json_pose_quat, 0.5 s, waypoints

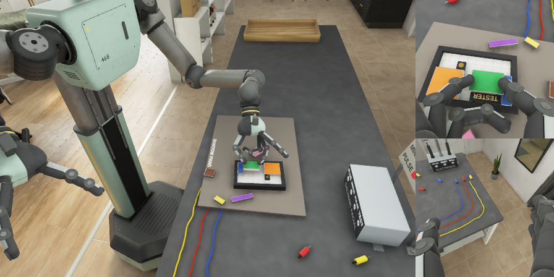R 476 -537 1265, 81 -20 -56, -15 -98 13, 126, tips 0 -75 145, 23 74 147, 0 74 147, -23 74 147. L 650 -38 993, 32 -69 -65, -91 -42 0, 32, tips 0 28 142, 23 -104 128, 0 -22 147, -23 22 98. Base. Camera 839 -632 1634, -39 65 -66, 89 46 -7
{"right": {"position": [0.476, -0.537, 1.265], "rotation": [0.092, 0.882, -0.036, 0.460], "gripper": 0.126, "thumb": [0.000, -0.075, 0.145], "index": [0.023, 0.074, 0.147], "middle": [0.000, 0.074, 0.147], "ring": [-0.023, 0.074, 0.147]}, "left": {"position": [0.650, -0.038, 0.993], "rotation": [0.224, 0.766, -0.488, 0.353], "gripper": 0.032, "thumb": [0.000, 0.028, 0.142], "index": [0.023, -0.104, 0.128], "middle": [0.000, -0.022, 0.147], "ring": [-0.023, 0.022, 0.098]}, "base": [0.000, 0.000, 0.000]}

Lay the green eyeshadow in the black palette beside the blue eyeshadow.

{"right": {"position": [0.475, -0.537, 1.265], "rotation": [0.093, 0.882, -0.035, 0.461]}, "left": {"position": [0.650, -0.044, 0.990], "rotation": [0.232, 0.757, -0.503, 0.347], "gripper": 0.017, "thumb": [0.000, 0.022, 0.140], "middle": [0.000, -0.010, 0.143]}}
